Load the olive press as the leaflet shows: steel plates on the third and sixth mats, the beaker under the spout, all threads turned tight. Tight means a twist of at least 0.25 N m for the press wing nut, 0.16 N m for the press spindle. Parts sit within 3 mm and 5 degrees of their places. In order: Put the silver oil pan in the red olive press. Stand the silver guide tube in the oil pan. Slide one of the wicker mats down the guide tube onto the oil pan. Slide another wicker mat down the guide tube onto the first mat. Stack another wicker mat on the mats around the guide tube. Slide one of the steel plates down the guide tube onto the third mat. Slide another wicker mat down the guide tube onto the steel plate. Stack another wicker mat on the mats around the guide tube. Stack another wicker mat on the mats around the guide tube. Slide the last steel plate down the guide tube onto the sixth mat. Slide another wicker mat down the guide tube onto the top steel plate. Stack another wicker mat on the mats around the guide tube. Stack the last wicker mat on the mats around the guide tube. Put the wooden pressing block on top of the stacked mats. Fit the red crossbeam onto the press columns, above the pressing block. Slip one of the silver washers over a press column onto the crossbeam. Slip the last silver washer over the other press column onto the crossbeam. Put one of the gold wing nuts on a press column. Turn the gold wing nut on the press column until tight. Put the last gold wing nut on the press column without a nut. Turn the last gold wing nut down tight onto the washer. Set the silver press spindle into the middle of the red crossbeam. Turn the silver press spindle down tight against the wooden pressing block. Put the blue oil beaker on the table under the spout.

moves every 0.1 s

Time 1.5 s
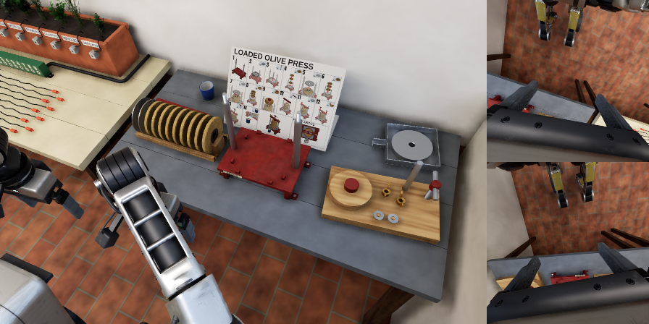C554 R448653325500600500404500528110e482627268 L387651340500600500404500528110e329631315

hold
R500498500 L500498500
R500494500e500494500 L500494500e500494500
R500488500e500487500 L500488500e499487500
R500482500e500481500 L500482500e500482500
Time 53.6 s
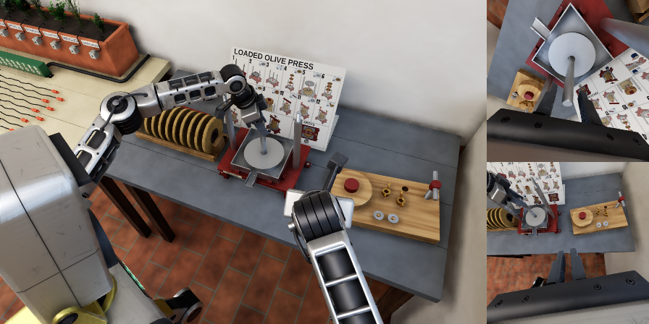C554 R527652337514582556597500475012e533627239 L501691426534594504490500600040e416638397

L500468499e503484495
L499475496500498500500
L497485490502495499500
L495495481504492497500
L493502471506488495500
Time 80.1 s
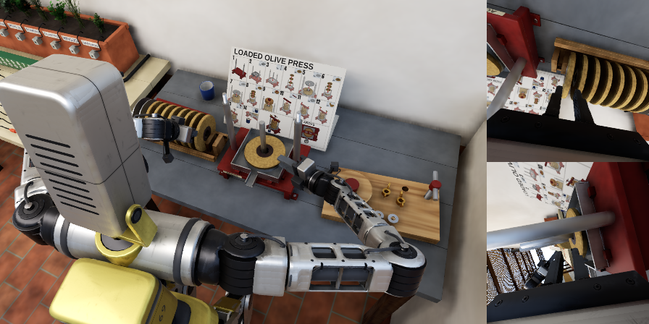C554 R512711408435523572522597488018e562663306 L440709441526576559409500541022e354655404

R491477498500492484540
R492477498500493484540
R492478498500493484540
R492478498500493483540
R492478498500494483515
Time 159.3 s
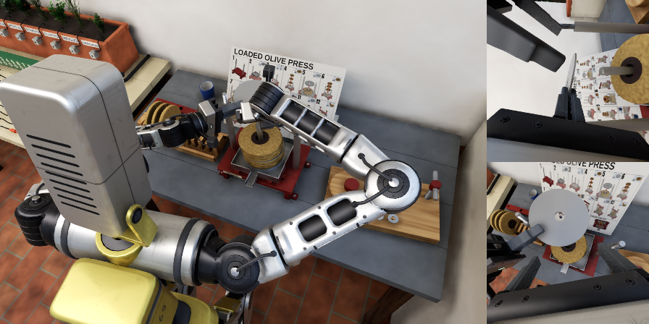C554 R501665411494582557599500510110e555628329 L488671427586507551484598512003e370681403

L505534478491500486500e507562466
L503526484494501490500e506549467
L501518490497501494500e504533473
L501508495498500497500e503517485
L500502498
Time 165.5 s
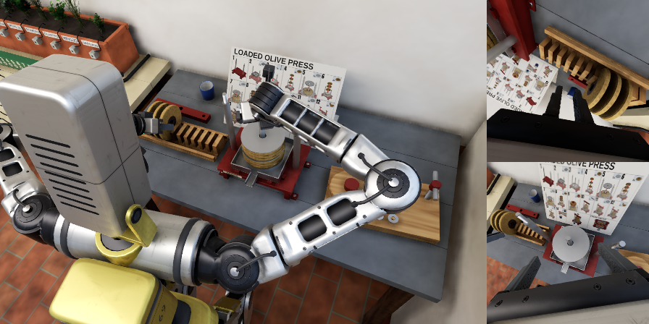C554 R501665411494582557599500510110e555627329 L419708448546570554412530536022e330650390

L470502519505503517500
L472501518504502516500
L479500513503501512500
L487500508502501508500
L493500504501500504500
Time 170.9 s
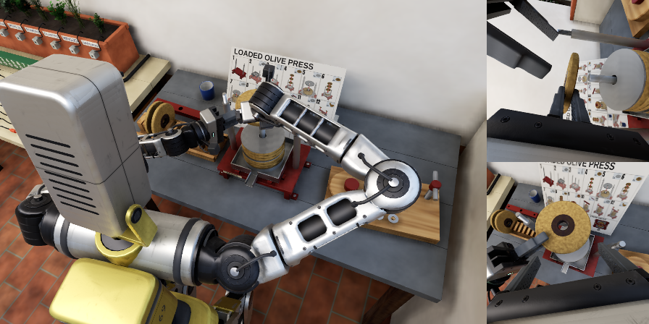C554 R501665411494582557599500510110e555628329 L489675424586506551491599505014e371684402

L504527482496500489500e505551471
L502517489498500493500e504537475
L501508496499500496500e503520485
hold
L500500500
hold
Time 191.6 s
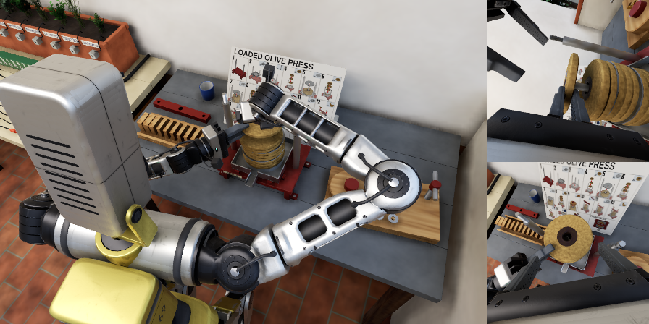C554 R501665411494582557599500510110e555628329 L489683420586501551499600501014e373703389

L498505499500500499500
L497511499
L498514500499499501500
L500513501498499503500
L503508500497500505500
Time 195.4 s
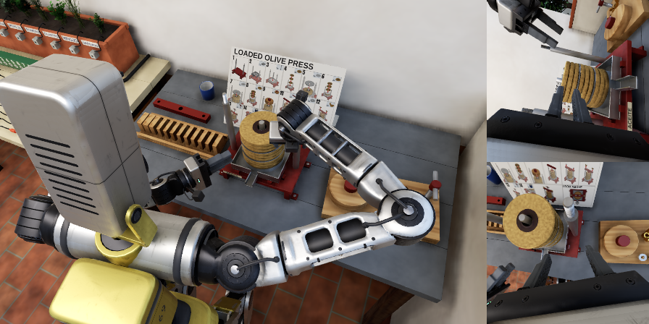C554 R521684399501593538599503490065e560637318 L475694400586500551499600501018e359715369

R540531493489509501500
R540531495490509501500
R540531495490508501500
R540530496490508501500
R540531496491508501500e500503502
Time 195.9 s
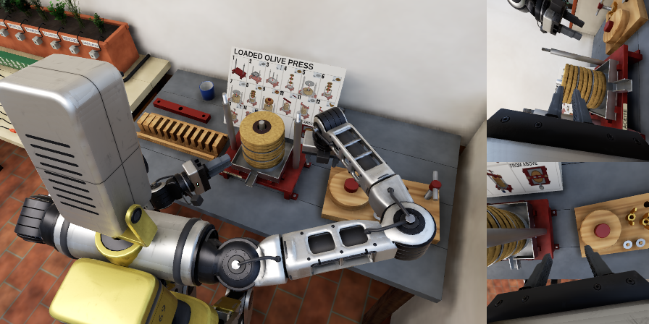C554 R541699395502598520597503475062e562643316 L475694399586500551500600501018e359716368

R539531497492507501500
R538530498492507501500
R535529497492506501500
R531525498493505501500
R523519498495504500500
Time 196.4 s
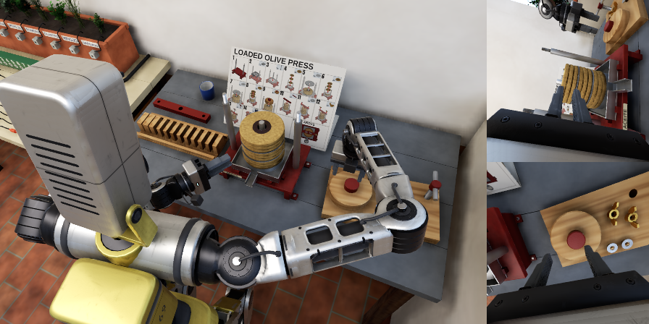C554 R561716393500600504592501462062e561646321 L475694399586500551500600501018e359716368

R515512499497503500500
R507506500
R502501500
hold
hold
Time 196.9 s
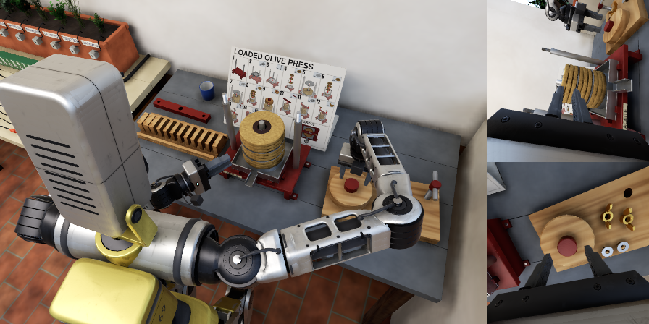C554 R567720392500600500591500459062e561647323 L475694399586500551500600501018e359716368

hold
R500511501
R500522501
R500525501
R500521500
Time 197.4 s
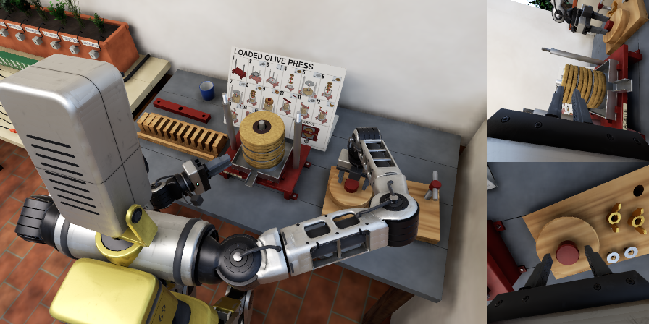C554 R567729393500600500591500459062e561649325 L475694399586500551500600500018e359716368

R499512500
hold
R500500500
R500500500500500500460
R500500500500500500460
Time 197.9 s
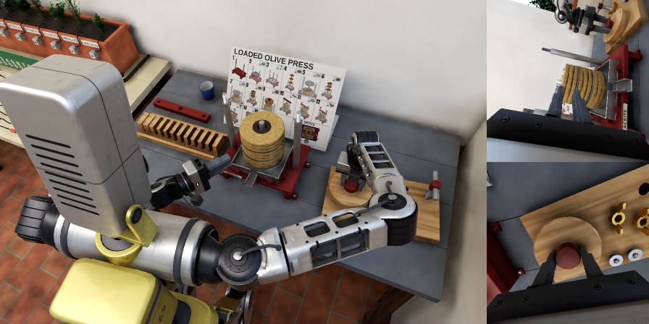C554 R567731393500600500591500459042e560650326 L475694399586500551500600501018e359716368

R500500500500500500460
R500500500500500500490
R500500500500500500490
R500500500500500500490
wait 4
R499489500
R497478499
R486470497
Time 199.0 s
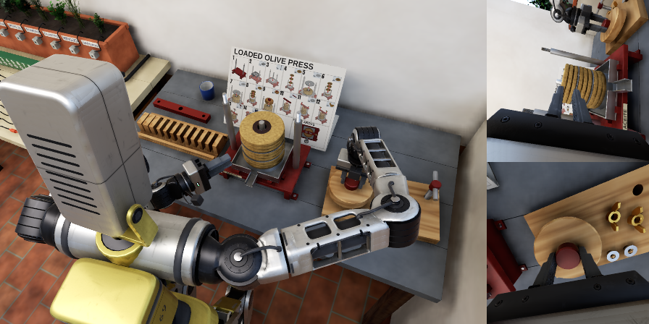C554 R566727393500600500591500459042e561649324 L475694399586500551500600500018e359716368

R475467493500501500500e502487488
R467465493500506500500
R463464492500512500500
R462463492500514500500
R461463493500515500500
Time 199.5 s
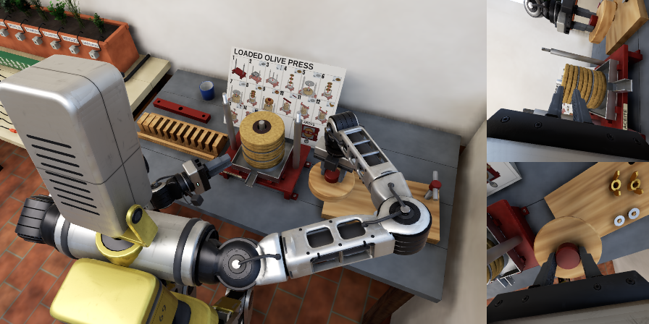C554 R549709389500600500584500446042e561643319 L475694399586500551500600501018e359716368

R461463495500515501500
R461462497500515501500
R461462499500515500500
R461462500500514500500e492478514
R462462503500514500500
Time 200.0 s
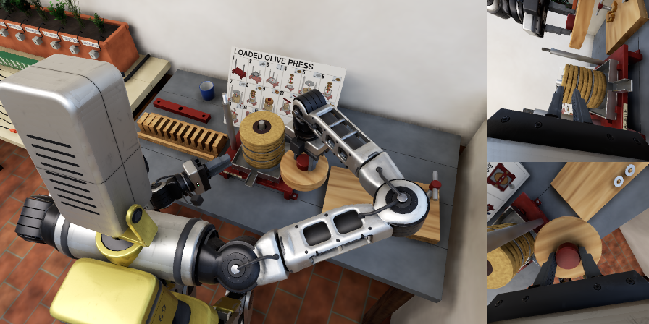C554 R528689388500600500565500424042e559635323 L475694399586500551500600501018e359716368

R462462506500515500500
R462464511500515500500
R463466517500515500500
R466470525500515500500
R470476533501515500500
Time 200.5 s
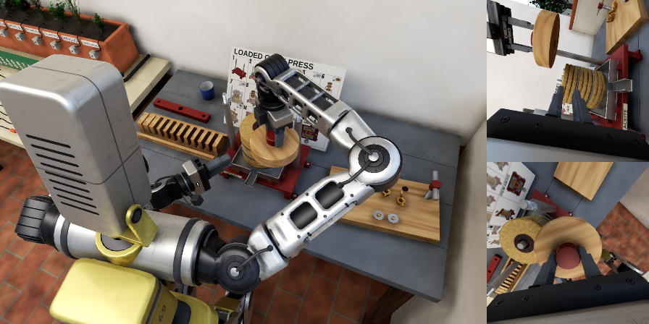C554 R506670398500600499538499408042e549622338 L475694399586500551500600501018e359716368

R476487542501515501500e469485534
R482497547501514501500e468492535
R489505546500513500500e470500533
R494509541500512499500e473505529
R497508531501510500500e480505521
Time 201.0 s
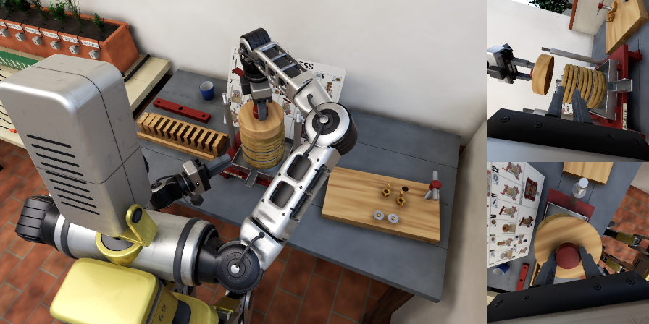C554 R499671422500600499514499401042e533620357 L475694399586500551500600500018e359716368

R498505520501506500500
R500502509501503500500
hold
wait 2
R500498500
hold
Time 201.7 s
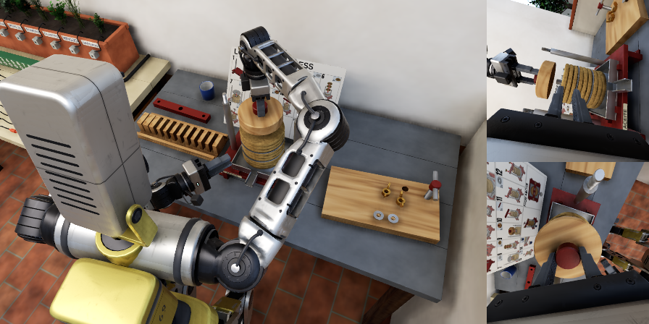C554 R499672426500600500510500400042e530621360 L475694399586500551500600500018e359716368

hold
R500503499
R501507499499500500500
R501508499
R500506500
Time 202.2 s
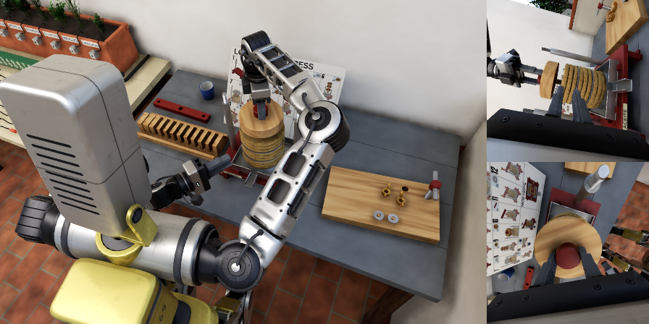C554 R499675425500600499510499400042e530622361 L475694399586500551500600500018e359716368

R500507500
R500509500
R500511500
R500510499
R500505499
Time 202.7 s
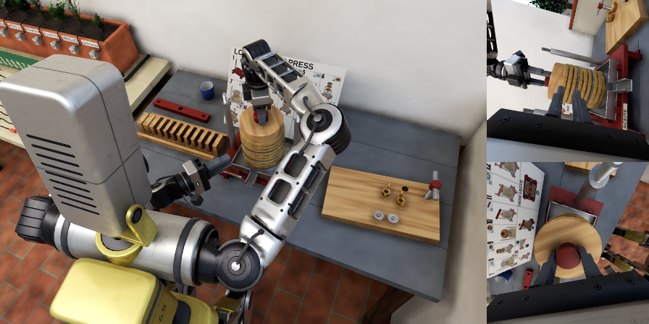C554 R499681426500600499510500400042e531624361 L475694399586500551500600500018e359716368

hold
hold
R500502500500500500520 L491506510496498503500
R500500500 L482511521492495507500
R500490500 L477513527490494510500e483481519
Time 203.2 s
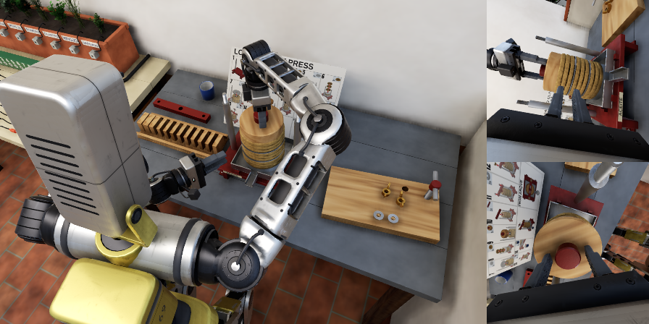C554 R499681425500600499510499400062e532625361 L470697405583510555493599493018e356713371

R500478499 L474514529490493511500e482478521
R500476497 L472515529489492511500e483478518
R500478494500499500500 L472515528489492511500e485479515
R502475485 L471514527489493511500e486479514
R502471476501499501500 L470513526489493511500e486479513
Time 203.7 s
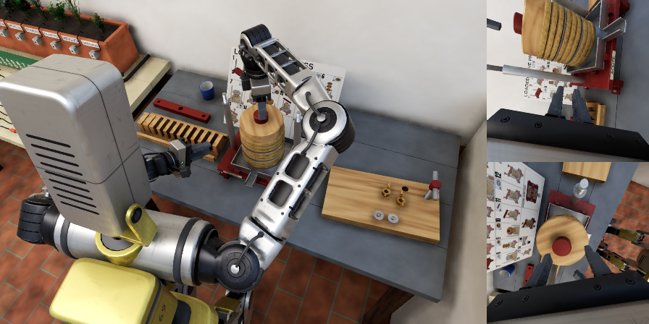C554 R500667421499600500510500401062e532619358 L455705421570538561475592471018e347701380

R502468472 L469511523490492511500e487479511
R503468471499500500500 L467509522490492511500
R503474475498501499500 L465509521489492511500
R502480481 L464508519489492512500
R501489489 L464507518490492512500
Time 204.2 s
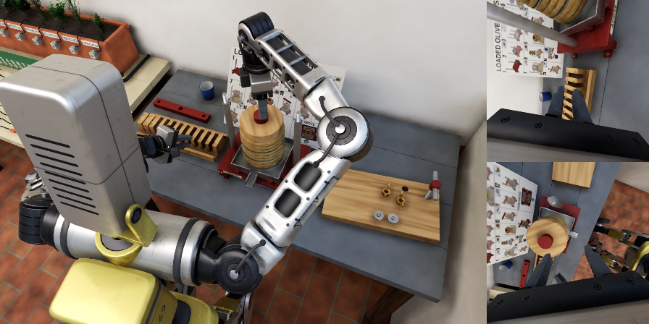C554 R501653407500600500510500401062e537613347 L436710433549563560462577449018e341691385

L463507518490492511500
L463507517490492511500e492482505
L463505516491492511500
L468504514492493510500
L476504511493495508500
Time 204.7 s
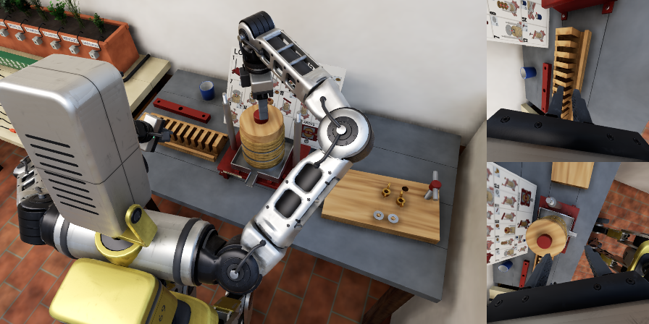C554 R501653407500600499510500401062e537612347 L417713442526580553456559432018e337682387

L487502506
L496500502499499501500
hold
hold
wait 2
B504500496
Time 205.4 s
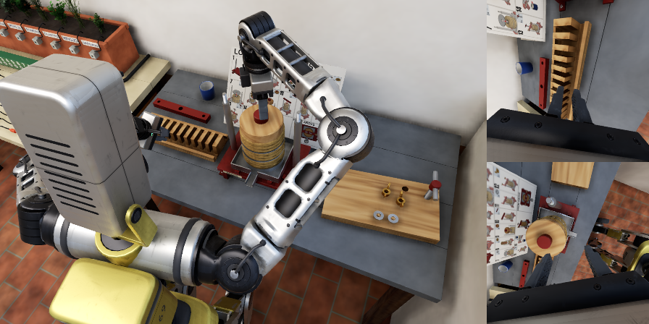C554 R501653407500600499510499401062e537612347 L415713443524582552456557430018e337681388

B516500486
L500501500 B532499473
L501502502 B544498463
B550498458
R501500499 L501500500 B548499459
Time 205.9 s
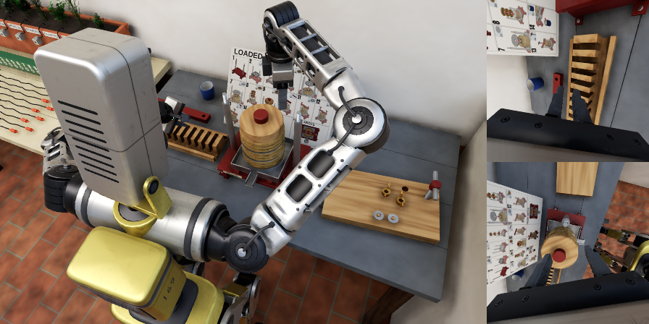C554 R516653416500600500499500400062e546612352 L435714461529582549449557436018e351682414

B539499467
B524499479
B509500492
R498499499 L498499498
L498499499
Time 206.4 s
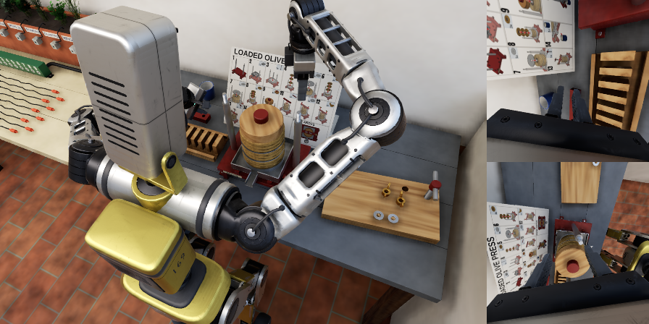C554 R527653421499600500492499400062e552612356 L449714472532582547445557439018e362682431

hold
R501500500
hold
hold
hold
hold
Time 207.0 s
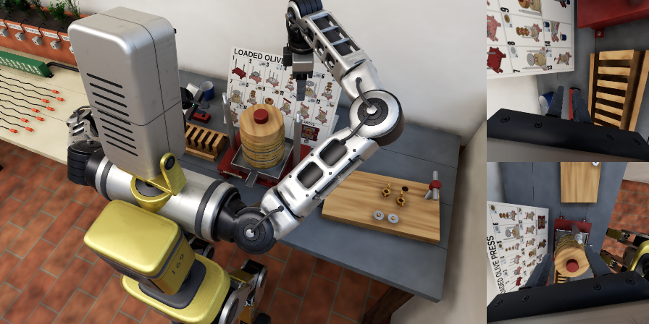C554 R526653421500600499493499400062e552612356 L449713472533582547445557439018e362681431

R500497500e500497500 L500497500e500497500
R500489500e500489500 L500489500e500489500
R500481500e500482500 L500481500e500482500
R500477500e499479500 L500477500e500479500
R500478500e499479500 L500478500e500479501
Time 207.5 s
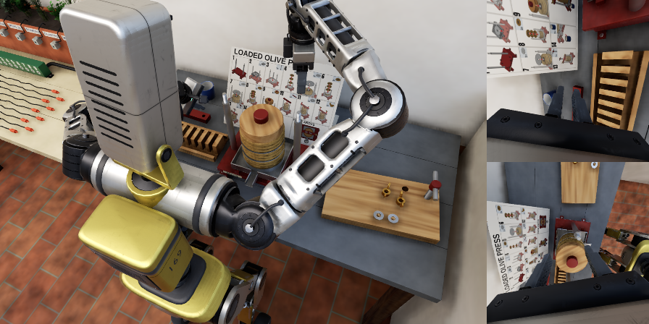C554 R526646421500600500493500400062e552606356 L449707472533582547445557439018e362675431

R500481500e500481500 L500481500e500481500
R500488500e502485500 L500488500e500485499
hold
hold
hold
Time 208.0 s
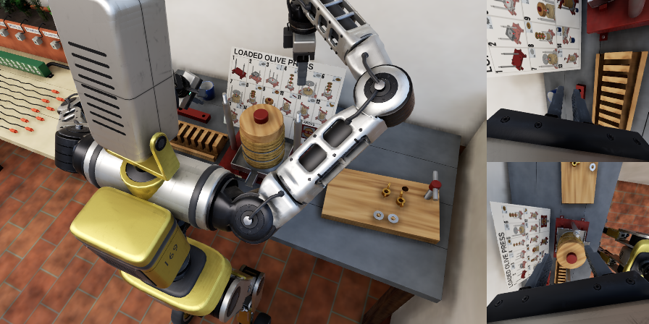C554 R527640421500600499492499400062e552600356 L449701472532582547445557439018e362669431

hold
hold
L489511511497497505500
L477523522493494510538
L471529528491493513500
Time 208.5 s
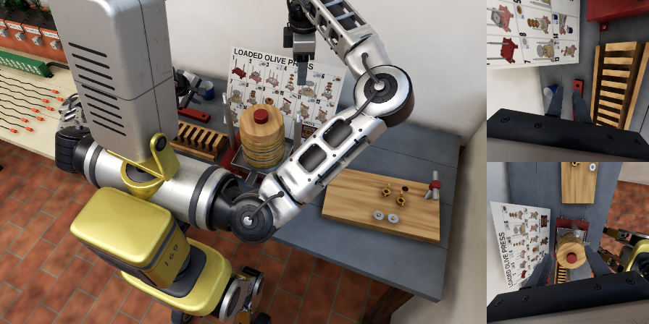C554 R526640421500600500492500400062e552599356 L444706477524586544444549434032e363669431

L469530530491492514500
L468530530491492514500
L468531529491492514500
L468531529491491514500
L468531527491491514500
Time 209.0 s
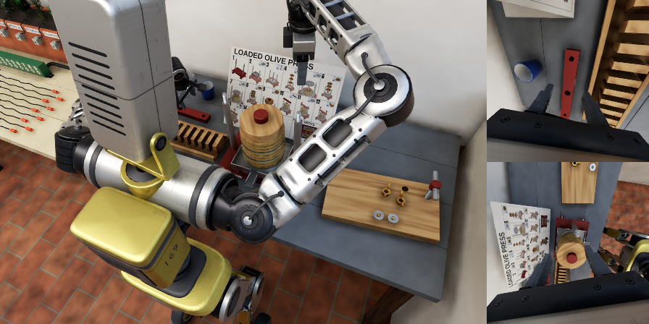C554 R526640421500600500492500400062e552599356 L427723494493595530445521419056e372670435

L469529525492491514500e530498511
L472526523493492513500
L479519518495494509500
L486513511497496506500
L493506506
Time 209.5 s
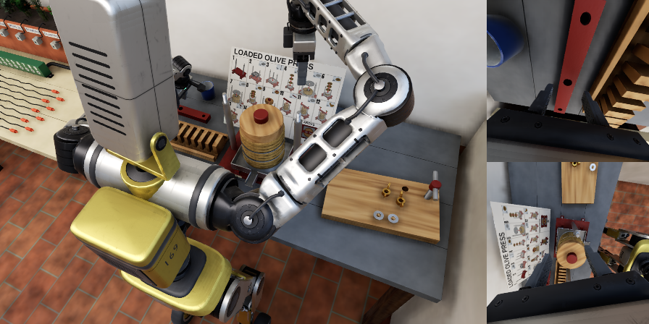C554 R526640421500600500492500400062e552599356 L414735505471594515454500411056e388670439

hold
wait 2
L500500500
hold
hold
L499511501500500501500
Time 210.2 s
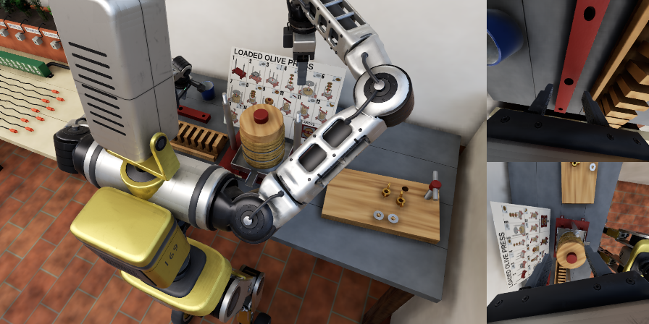C554 R526640421500600500492499400062e552599356 L414736505470594516455501411056e389670439

L498522501500500502500
L499525500
L500521500
L500513500
hold
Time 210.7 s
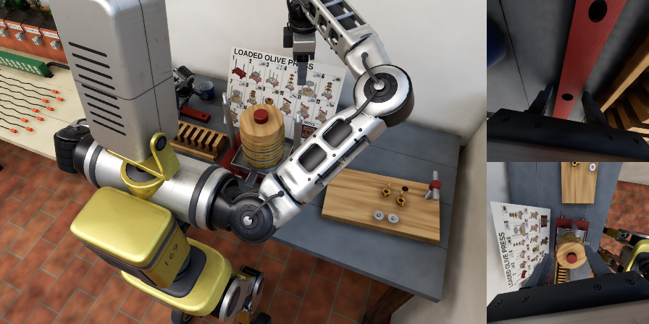C554 R526640421500600499492499400062e552599356 L413747505469594516455500411056e395673438

hold
L500500500500500500460
L500500500500500500460
L500500500500500500462
hold
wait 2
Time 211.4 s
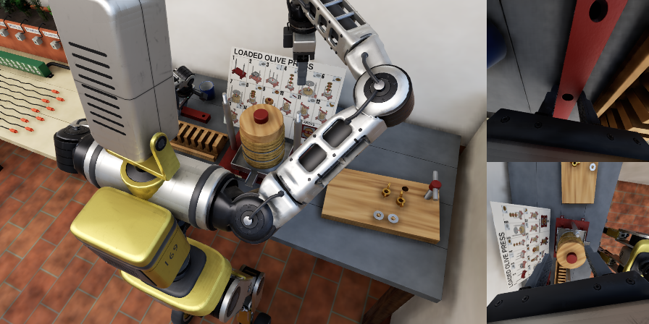C554 R526640421500600499492499400062e552599356 L413747505469594516455500411036e395673438

L500488500
L501476500500501500500
L505467500500506500500
L511462496501512500500
L515463492501515500500
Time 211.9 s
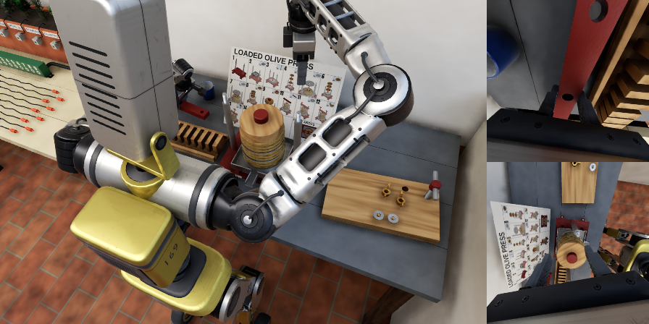C554 R526640422500600499493499400062e552599356 L416735504471594519443499418036e388671438

L515464490500517500500e479489501
L517465489500518500500e483488502
L517464489501518500500e486488502
L518464488500518500500e489488502
L518465488500518500500e491488502
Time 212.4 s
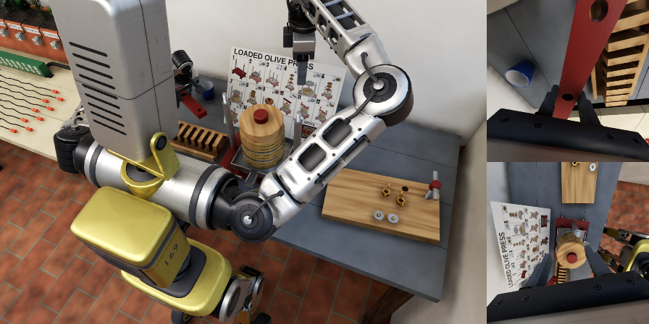C554 R526640422500600499492499400062e552600356 L425719497479594527419499442036e379666439

L518465488501518500500e493489502
L518464489501518500500e494488502
L518464488500518500500e496487503
L519465487500518499500e497488503
L518466487501517500500e497489502
